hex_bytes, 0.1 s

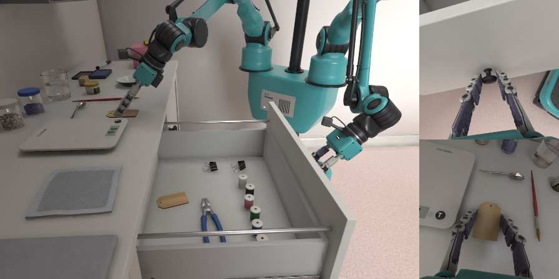R -265 309 787, -62 78 -3, -4 0 100, 55. L 268 467 659, -69 73 -3, -4 0 100, 33. Camera 561, 0 47 88, 100 1 0

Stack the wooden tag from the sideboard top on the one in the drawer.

8407FB7818258047D49898007FF800800800800FEA
